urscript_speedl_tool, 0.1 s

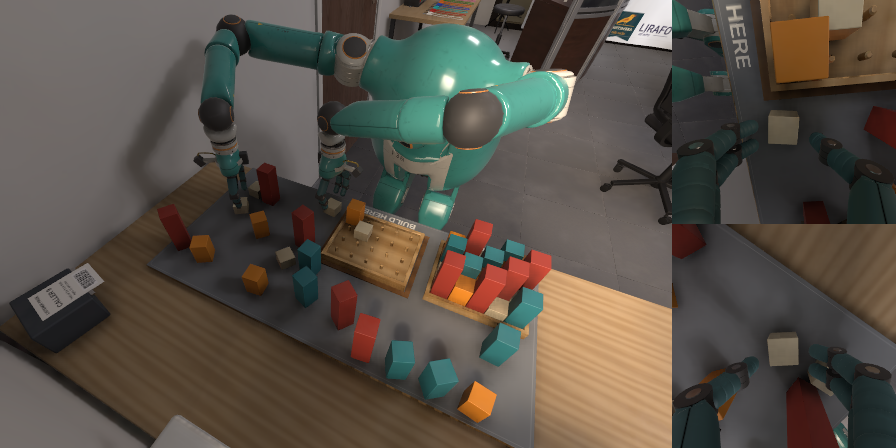R -257 577 645, 0 100 0, -16 0 99, 54, tips 0 -36 145, 12 35 146, -12 35 146. L 2 579 641, 0 100 0, -55 0 -83, 55, tips 0 37 146, 12 -36 147, -12 -35 147. Base. Camera 1406, 2 73 68, 100 -2 0

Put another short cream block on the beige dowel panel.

speedl(in_tool([0.000, 0.000, 0.000, 0.00, 0.00, 0.00]), a=5) # right
rq_move(145) # right
set_thumb([0.000, 0.000, 0.000]) # right
set_index([0.000, 0.000, 0.000]) # right
set_middle([0.000, 0.000, 0.000]) # right
speedl(in_tool([0.006, -0.007, 0.084, 0.00, 0.00, 0.00]), a=5) # left
rq_move(157) # left
set_thumb([0.000, -0.053, 0.000]) # left
set_index([0.000, 0.054, 0.000]) # left
set_middle([0.000, 0.057, 0.000]) # left
set_base([0.000, 0.000, 0.00])
